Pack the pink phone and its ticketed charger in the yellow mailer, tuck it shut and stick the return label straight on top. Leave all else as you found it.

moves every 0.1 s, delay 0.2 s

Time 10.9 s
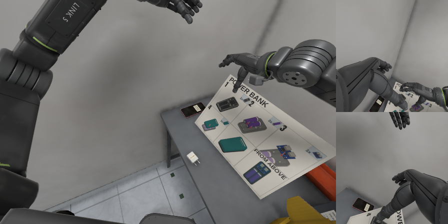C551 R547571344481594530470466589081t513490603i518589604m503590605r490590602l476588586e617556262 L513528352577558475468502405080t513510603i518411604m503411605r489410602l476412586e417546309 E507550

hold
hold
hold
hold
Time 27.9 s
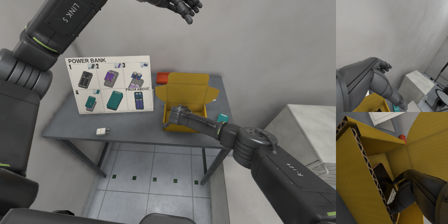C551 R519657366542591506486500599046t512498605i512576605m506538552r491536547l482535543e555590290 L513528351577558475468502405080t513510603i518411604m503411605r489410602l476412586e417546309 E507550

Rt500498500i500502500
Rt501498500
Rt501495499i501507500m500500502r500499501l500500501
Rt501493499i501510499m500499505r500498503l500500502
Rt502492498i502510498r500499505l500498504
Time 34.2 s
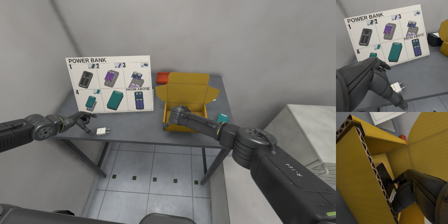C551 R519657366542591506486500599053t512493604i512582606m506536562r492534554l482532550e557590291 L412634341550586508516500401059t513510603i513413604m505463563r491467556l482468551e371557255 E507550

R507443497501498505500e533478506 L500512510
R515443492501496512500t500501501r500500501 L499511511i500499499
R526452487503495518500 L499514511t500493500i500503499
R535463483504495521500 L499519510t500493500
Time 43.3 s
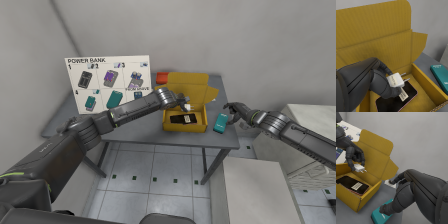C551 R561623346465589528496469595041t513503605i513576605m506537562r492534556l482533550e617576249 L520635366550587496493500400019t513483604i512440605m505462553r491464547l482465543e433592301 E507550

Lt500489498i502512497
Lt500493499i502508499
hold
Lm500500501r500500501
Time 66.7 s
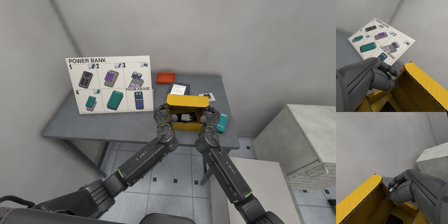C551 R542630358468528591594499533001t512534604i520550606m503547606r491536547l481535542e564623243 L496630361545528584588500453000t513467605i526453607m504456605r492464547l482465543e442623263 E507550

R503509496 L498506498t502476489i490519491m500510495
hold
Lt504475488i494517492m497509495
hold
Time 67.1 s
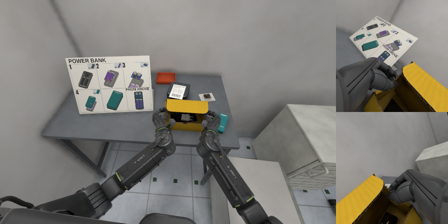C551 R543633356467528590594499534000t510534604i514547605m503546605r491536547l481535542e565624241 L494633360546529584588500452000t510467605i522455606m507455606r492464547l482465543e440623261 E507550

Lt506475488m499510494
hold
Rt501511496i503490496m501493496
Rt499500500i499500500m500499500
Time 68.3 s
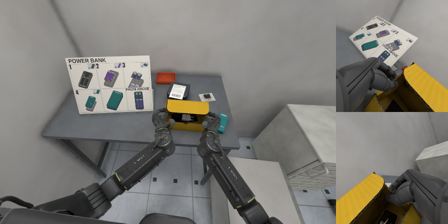C551 R543633356466529590594500535014t511527604i514554605m503553606r491536549l481535543e565624240 L494633360547529584587500451000t512467604i521455606m508455606r492464547l482465543e440623261 E507550

R501498496499498499500t501496500i504502500m502503499r500499504l500500502
R502495489498495497500i501498501m502503500l500500501
R508492482497490495500t500494500i499501501m501505500l500500501
R516490477495486493500i499501500r500500501l501499502
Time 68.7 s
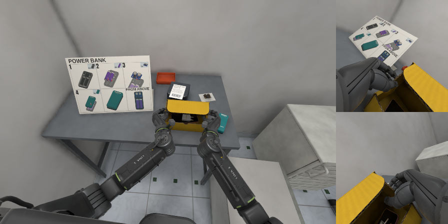C551 R543633356466530589593500536025t512522604i521562604m505558605r492534554l482533548e567623239 L494633360547529584587500451000t512467604i521455606m502456605r492464547l482465543e440623261 E507550

R522486480494482491500t500494500i500504500m500505500l500500501e562478489
R523483487493480490500l500500501e567469499
R521478497493479490500t500495500i500504500m500505500e565462510
R517475504493479490500i500503500e560457519
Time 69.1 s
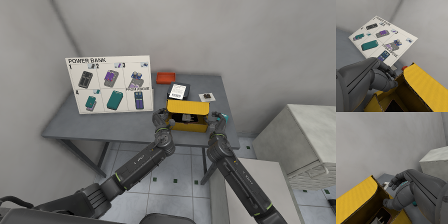C551 R548630349455538581586495550035t512516604i520563605m505563605r492534555l482533549e584618236 L494633360547529584587500451000t512467604i521455606m502456605r492464547l482465543e440623261 E507550

R514473509493479489500t500496500i500504500m500504500
R511472511493480489500t500496500i500503500m500503500 Lt506475489i495518491m502510495
R508472513493480489500t500496500i500504500m500504500
R503473514492480489500t500496500i500504500m500504500
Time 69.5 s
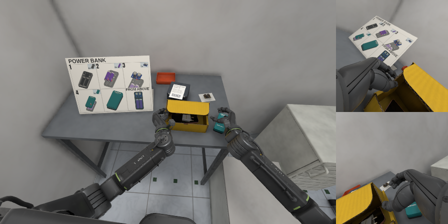C551 R552623350443550566571490569044t512511604i520568605m505568605r492534556l482533550e602604242 L494633360547529583587500451000t512467604i521455606m502456605r492464547l482465543e440623261 E507550

R496474515492479489500t500496500i500504500m500504500
R489475517492479489500t500496500i500504500m500504500
R482478518493479489500t501496500i500504500m500504500
R477482519493479489500t501496500i500504500m500504500 Lm503511494
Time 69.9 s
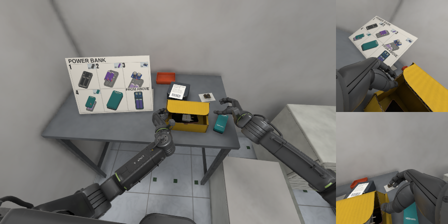C551 R552615354437562547552489584053t512506604i520572605m505572605r492534556l482533550e610589252 L494633360547529584587500451000t511467605i520455606m501456605r492464547l482465543e440623261 E507550

R474489519493479490500t500496500i500504500m500504500
R473497518492479489500t500495500i500505500m500505500 Lm502510495
R475505515493481490500t500496500 Lt504475488m499507497
R478511511494483491500t500496500i500504500m500504500
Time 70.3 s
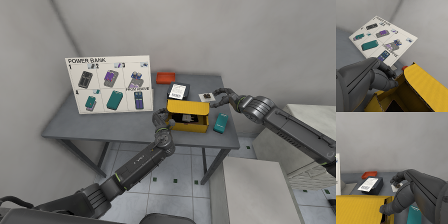C551 R545611360436572527530491595063t513502604i520577605m505577605r492534556l482533550e609580265 L494634360547529583587500451000t514468605i520456605m506456605r492464547l482465543e440623261 E507550

R482514507496487493500t500497500e486491523
R488514503497491495500
R493511501498495497500 Lt502487495i498508496m500504498
Lt501500500i500501500m501500500
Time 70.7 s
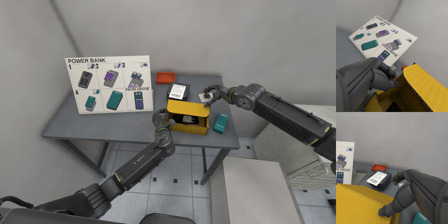C551 R539615363440579510511496599073t513497604i520582605m506582605r492534556l482533550e604576273 L494633360547529583587500451000t513467605i520456605m505456605r492464547l482465543e440623261 E507550

Lt500501500i500499500m500499500
Lt500501500i500498500m500498500
Rt498502500 Lt500501500m500497500
Lt500502500i500497500m500497500
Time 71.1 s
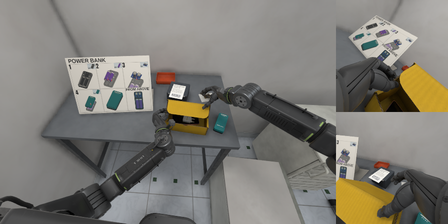C551 R538617363441581507508498600074t514495604i520582605m506582605r492534556l482533550e603576274 L494634360547529583587500451002t513470605i520455606m506456605r492464547l482465543e440623261 E507550

Lt500507499i500492500m500491500r500501503l500501503
Rt497502501 Lt500508499i500490500m499491500
Lt500506499r500502506l501502505
Rt497503501 Lr500501503l500500503
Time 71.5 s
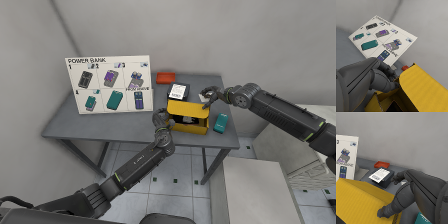C551 R538617363441581507508498600074t514495604i520582605m506582605r492534556l482533550e603576274 L494633360547529583587500451011t513474605i520450605m506449605r492465548l482465544e440623261 E507550

hold
Lm500499500r500500502l500500501
Rt497504500 L498498496500502501500t500502500i500498500m500497500r500501502l500500501
L496495490499505503500r500500502
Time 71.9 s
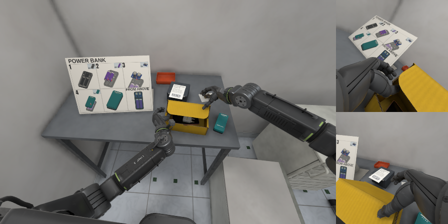C551 R538617363441581507508498600074t513495605i520582605m506582605r492534556l482533550e603576274 L494633360547529583587500451021t513478604i520444605m505444605r492466552l482466548e440623261 E507550

L488493484498510506500t500505500i500495500m500494500r500500502l500500501
Rt497505500 L479490481496514508500l501501502
L474487484496518510500t500505500i500495500m500495500e443487498
L475482492496520511500t500504500i500496500m500497500
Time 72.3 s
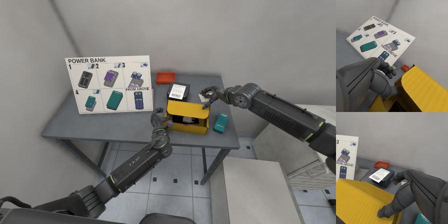C551 R538617363441581507508498600074t513495604i520582605m506582605r492534556l482533550e603576274 L491632356552534578582503443030t513482604i520439605m505439605r492466555l482466549e432623258 E507550

L480478500496521512500t500505500i500495500m500496500
L485475508495521512500i500496500m500496500
Rt498504501 L490472511495521512500t500504501i500496500m500496500
L492472513495520512500t500504501i500496500m500496500
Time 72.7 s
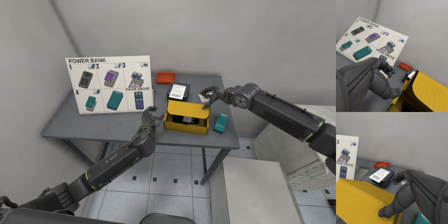C551 R538617363441581507508498600073t512496604i520582605m506582605r492534556l482533550e604576274 L485626354563545563567510426040t512487604i520434605m505434605r492466555l482467550e415616262 E507550

L496472514496520512500t500505500i500496500m500496500
Rt498505501 L501474514496520512500t500504500i500496500m500496500
L508475514495521512500t500504500i500496500m500496500
L515476515495521512500t500504500i500496500m500496500
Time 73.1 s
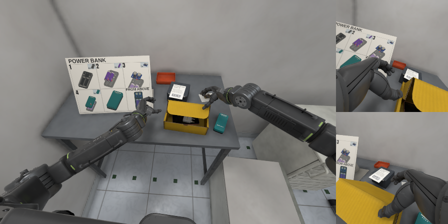C551 R538617363441581507508498600073t512496604i520582605m506582605r492534556l482533550e604576274 L484618358569557545547513413050t512492605i520429606m505429605r492466555l482467550e404605273 E507550

R499500499501500500500 L522479516495521512500t500505500i500496500m500496500e501463542
L526483515495520512500t500505500i500496500m500495500e508466541
L527488513496519511500t500505500i500495500m500495500e513470537
R500500500 L525494510496516510500t500505500i500495500m500495500
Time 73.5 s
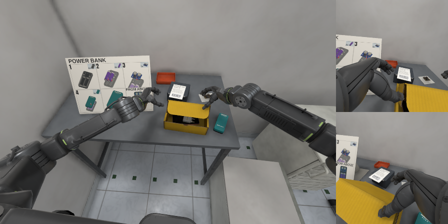C551 R538617363441581507508497600073t512497604i520582605m506582605r492534556l482533550e604576274 L490612362568568526523513404060t512497605i520424606m505424605r492466555l482467550e403593286 E507550

Rt499505501 L522500508497514508500t500505500i500495500m500495500
L521504507497512507500t500506500i500494500m500494500
L519508506497511506500t500505500i500495500m500495500
L517512504498510506500t501504499i500496499m500495500
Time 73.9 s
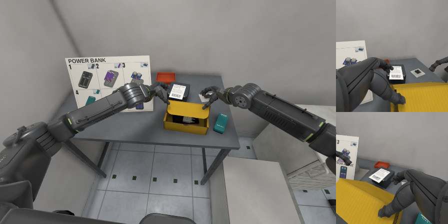C551 R538617363441581507508497600073t512497605i520582605m506582605r492534556l482533550e604576274 L498611365564576511505510401074t512504605i520417606m505418605r492466555l482467550e408587294 E507550

L513514503498509505500
L509514501499507504500t500501500
L505511500499504503500
hold
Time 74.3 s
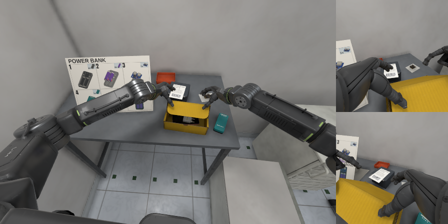C551 R538617363441581507508497600073t513497605i520582605m506582605r492534556l482533550e603576274 L502616366560580503494508400080t513508604i520416606m505413605r492466555l482467550e412585298 E507550

Rt499504500 Lt500501500
hold
hold
hold
R501503494498503500500 L499503498497503500500t500498501i500499499m500502500
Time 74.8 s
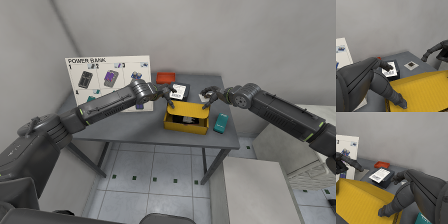C551 R538617363441581507508497600072t513497604i520582605m506582605r492534556l482533550e604576274 L503617366559581501492507401080t512509604i520417606m505413605r492466555l482467550e413585298 E507550

R502506489496505500500t499503501 L498506496493506501500t500495501i500501499m500505500
R503509485494507501500 L497508496491507501500i500500499
R504510485493508501500t498499500i500502500m500502500 L497508495489507502500t500498501i500495499m500501500
R503510488490506502500t498497500 L498509496487505502500t500494501i500497499m500502500r500500499l500500499
R502509493486503502500t498496500i500502500m500503500 L499509498484503503500t500503499i500494498m500497500r500499500l500501500
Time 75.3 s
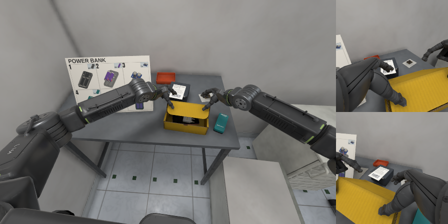C551 R538619360441581506513502599070t513499605i520582605m506582605r492534556l482533550e605577272 L503620365558581492486500401072t513504605i520420607m505417605r492466555l482467550e413583299 E507550

R501509498483501503500t498495499i500502500m500503500 L499510499482501503500t500504499i500496499r500499500l500501500
R500509500483500503500i500500501m500501500 L500509500483501503500t499504499m500498500r500500501l500500501
R499507499490500501500t500499500i500499500 L500507499490501502500
R499505498498500500500t500499500i500497500m500498500 L500504498498500500500t500499500i500500499m500502500l500499500e503498502
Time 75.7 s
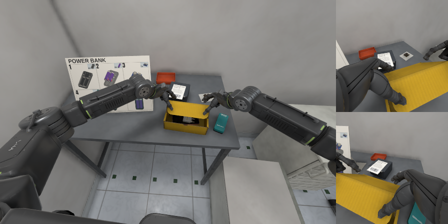C551 R539622358439579496517518597079t512494605i520586605m506585606r492534556l482533550e603576274 L502623364556580476483482403078t513506604i520416606m505415605r492466555l482468550e417581302 E507550

R499503497505500499500t501505501i500499500m500499500 L499503497505500499500t500496501i500499500m500501500
R499503497508500498500t501510502i500498501m500497500r500500498l501500499 L499503497508500499500t500490502i500502501m500503500r500500498l500500498
R499503497509500498500l501500498 L499504497509500499500m500503500
R499504498509500498500t500507501i500497501m500497500r500500498 L500504498509500499500m500504500r500500498l500500498
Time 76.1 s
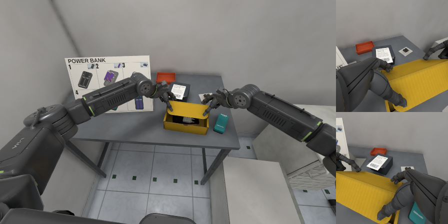C551 R539624357439579493517521596077t513495605i520584605m506584605r492534556l482533550e603577273 L502624364555579473483479404077t513505605i520414605m505416605r492466556l482467550e417581302 E507550

R499504499509500499500m500496500r500501498 L500504498509500498500m500504500r500500498
R500503499509500499500t500502500l500500499 L500504498508500498500t499498500l500500499
R500503498508500499500 L500503498508500498500r500499499
R499503498508500498500t500502500i500499500 L500503498508500498500t499498500i500500499
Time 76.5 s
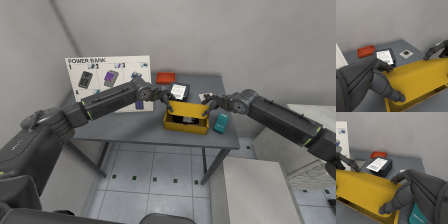C551 R539626357441581501517511598067t513501606i520581607m506582605r492534553l482533548e604579271 L502626364556580481483489402067t513499606i519418607m506419605r492466553l482467548e415583300 E507550

R499503499508500498500t500504500 L499503498508500499500
R499503499508500499500 L500503499509500499500m500502501
R499503499509500499500i500499499m500499500 L500503499508500498500i500498499m500502500
R499503499509500499500t499503500i500498499m500498500 L500503499508500498500
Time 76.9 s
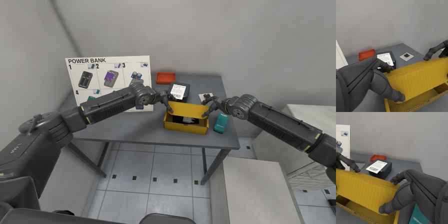C551 R539627357442581509517502599065t514502606i520580607m506580605r492535552l482533547e605581269 L502627364557581488482498402065t513498606i519421607m506420605r492466552l482467548e414585298 E507550

R499502499508500499500t499503500 L500502499508500498500t500498500
R500503499508500499500t499504500i500499500m500498500 L500502499508500499500
R500503500508500499500t499504500i500498500m500498500 L500502500508500499500i501497499
R500502500508500499500t499504500m500498500e499507496 L500502500507500499500t499497500
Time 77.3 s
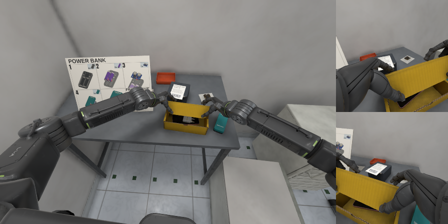C551 R539628358443581516517493598061t514504606i520578606m506578605r492535552l482533547e605584267 L502628364559581496482507402062t513497606i519422607m506421605r492465553l482467548e413588296 E507550

Ri500498500m500498500 L500501500505500499500
R500501500503500499500t498504500i500498500m500498500 L500500499503500499500t499497500i500498499r500500499
Rt499504500m500497500 Lt500496500i500498499m500502500l501499499
Lt500495500i500499499
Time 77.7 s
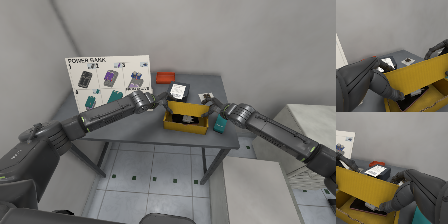C551 R539628358444580522517485597057t514506605i520576606m506577605r492535552l482533547e605585266 L502628365560580501482515403060t513495606i520423607m506421605r492465552l482467548e413590295 E507550

Rt499505499i500498500 Lt500494500i500499499m500503500r500500499l500499499
Rm499497500r500500499 Lt500494500i500499499m500503500l500500499
Ri500498500m499496500 Li500499498r500500499
R500499499t498505500i500497500m499494500 Lt500496499m499504500l500500499
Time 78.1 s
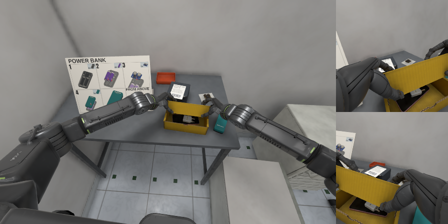C551 R539628358444580522517484597054t515508605i520573606m506576605r492535552l482533547e605586266 L502628364560580502483515403055t513492606i519426608m506423605r492465551l482466547e413590295 E507550

Rt498506500i500496500m500493500
Rm500493499 Lt500495499i500501499m500506500
Rt499506499m500493499 Lt500493499i500504500m500508500
Ri500497499 Lt500492499i500506500m500510499
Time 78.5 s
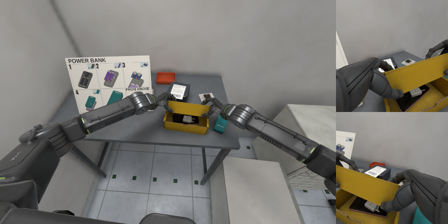C551 R539628358444580522517484597050t514510605i520571606m506575606r492535552l482533547e605586266 L502628364560580502483515403053t514489605i519425606m505423605r492466551l482466546e413590294 E507550

Rt500506499i500497499m499493499 Lt500492499i500506500m499510499
Rt500506499i500496499m499492499 Lt500492499i500505499m499510499
Rt500506500i500496500l500501499 Lt500490498i500505499m499510499r500499499
Rt501508499i500496500m500493500r500500499 Lt500488498i500506499m499511499l500500499
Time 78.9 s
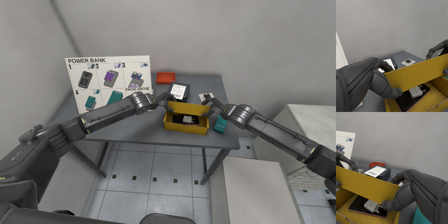C551 R539628358444580522517484597043t513513604i520567605m506571605r492535552l482533547e605586265 L502628364560580502482516403043t513486605i519431606m506428605r492466551l482466546e412590294 E507550

Ri500496500m500493500r500500498l500500498 Lm499511498r499499498
Rt500504500i500498500l500500498 Lt500495499i500503500m499509499l500499498
Rt500501500r500501498 Lt500499500i500499500m500506499r500500498
Rt500499500r500501500 Lt500502500m500504500r500500499
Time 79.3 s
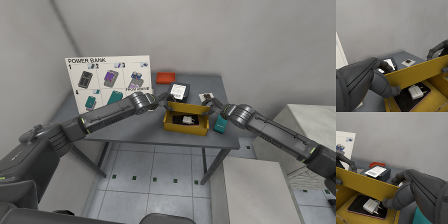C551 R539628358444580523517484597034t514519604i520563605m506567605r492535550l482534546e605585266 L502628364560580502482516403033t513480604i519436605m506432605r492464549l482466545e412590294 E507550

R499500498499500500500m499497500 L499500498499500500500m500503500l501500500
R500501498495500501500t500501500m500499500r500499501 L500501498495500501500t500499500i500501500m500501500r500500501l500500501
R500502497494501501500t500501500i500501500m500501500r500499500 L500502498494500501500t500499500i500501500m500499500
R500505494499501500500t500501500i500502500m500501500 L500504495499499500500t500499500i500499500m499498500
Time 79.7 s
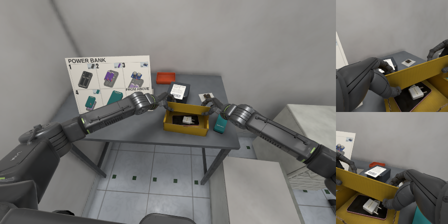C551 R539628358444580522517485597036t514516604i520563605m506567605r492535550l482534545e605585266 L502628364560580502483515403037t513483604i519435605m506432605r491464548l482465544e412590295 E507550

R499507491506501499500i500501500 L499506492506499499500i500499500m499500500
R498509489512500498500t500501500i500501500m499500500 L499508489513500498500i500499500m499500500
R498509488515500498500t500500499i500501500 L498509488516500497500t500499500i500499500
R497510488517500497500 L499509488517500497500t500498499
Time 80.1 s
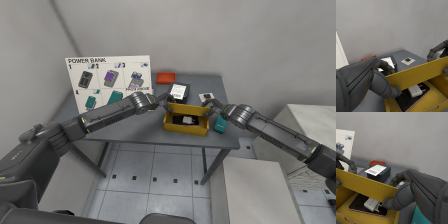C551 R539629356445580523517484597040t514515604i520565605m507571605r492534550l482534545e605588263 L502629363560580503483516403041t513485604i520434605m506428605r492465549l481465544e412592292 E507550

R497510489517500497500t499498500m498493500r500500504l500499504 L499510489517500496500t500502500i500501500m499508500r500501504l501501503
R497511489517500497500t499504500i499498500m499498500r500499505l501499505 L499510489517500496500t500496500i500502500m499503500r500502506l501502505
R498511489517500497500t500511499i499495500m499495499r500500503l501500503 L498511489517500497500t500489499i500505500m500505500r500501504l501501503
R498512490518500497500t501520496i499491499m500492498r500500499l500501499 L498512489517500497500t501479496i499508499m500507499r500500499l501500500
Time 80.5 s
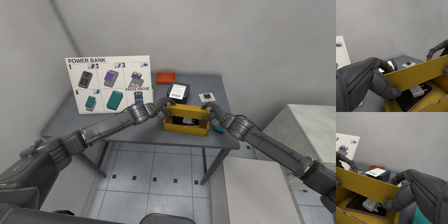C551 R539632354447576537516466593043t513513604i520567605m505571606r492534552l482533547e602598255 L502632360563576517484534407043t513487604i520433605m505428605r492465551l482466546e412602284 E507550

R498511490515500498500t501521495i499489499m500489498l500500498 L498512490515500497500t502479495i499511499m500511498l500500498
R498509492506500499500t500509498i499493499m500493499r500500498l500500498 L498509492506500499500t501491497i499506499m500507498l500500498
R499505495495500501500t500502500i500495499m500494499r500500498l501501498 L499504495495499501500t500498500i500506500m500506499r500500498l500500498
R500501497488500502500t499496502i500498500m500497500r500500498l501501498 L499501497487499502500t499504502i500503500m500503500r500500498
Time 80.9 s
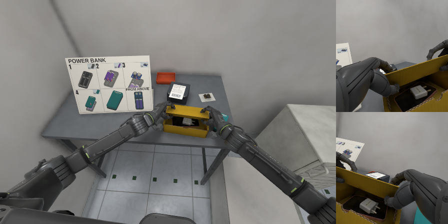C551 R538635351449570550515450585022t514529602i520561605m506566604r492534552l482533547e596608246 L502636358565570530485551415022t513470602i519439605m506433605r492466552l482467547e415610274 E507550

R500499498484500503500t500498501i500499500m500498500l500500499 L499499498484500503500t500502501i500501500m500502500
R500499497484500503500t501502499i500501500m500499500r500500501l500499501 L499499497484500503500t501498499i500499500m500501500r500500501l500500501
R500499497484500503500i500501500m499500500e516472522 L499499497484500503500i500499500m499501500e490474525
R500500497484500502500t501504498i500501500m499499500 L499500497484500503500t501497499i500499500m499501500
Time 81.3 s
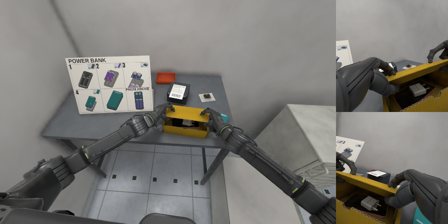C551 R538636350448574542516460590028t512524604i520560605m506568604r492534550l482534545e601601251 L501636357564574522484540410028t512476604i520439605m506431605r492466550l482466545e412605280 E507550

R500500497484500502500 L499500498484501503500t501496499i499501500m499503500
R500500497481500503500t501502499i499500500m499497500 L499500497481501504500t501497499i499500500m499504500
R499501496478500504500t501498500i499504500m498499501 L499501497478500504500t502500499i499497499m498502500
R499503497478499504500t501487501i499508500m498502501r500500502l500500501 L500503497478500504500t502512500i499492499m498499501r500500502l500500501
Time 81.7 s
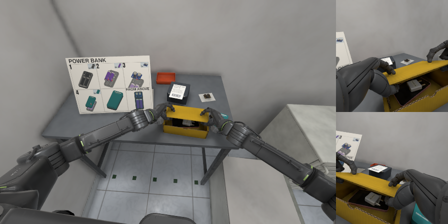C551 R538635350446578530517476595032t512524603i520564605m508574604r492534552l482533546e605593258 L501635356562578509484524404032t512476603i520436605m508426604r492466551l482466546e409597287 E507550

R499507497480499503500t502488501i499505500m497498502 L500507497480500504500t502511501i499496500m497504502
R499509499482499502500t503485501i500506500m497499502l500500502 L500509498482501504500t503514500i500494500m495502502l500500501
R499510499483500502500t503490500m496499502r500500502 L501509499483501503500t503510500i501497500m495502502r500500502l500500501
R499510499484500503500t503494500i501502500m496500502 L501510498484501503500t504506500m494501502l500500501
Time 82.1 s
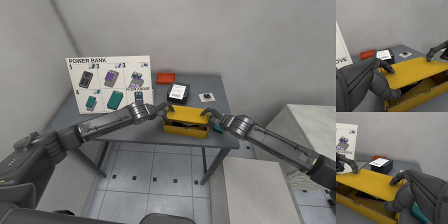C551 R538636348442581513518497598055t511508604i519571605m509579604r492534553l482533547e607586264 L501636355559581493483504401054t511492604i519429605m509421604r492466553l482467547e410591293 E507550

R499507499486500503500t501499500m496500501l500500502 L500507499486500503500t501501500r500500502l500500501
R499503497490499502500t499503500 L499504497490500502500t499497501l500500501
Rt499505500m496501501 Lt499496501m497500501
R499505498 Ll501501501
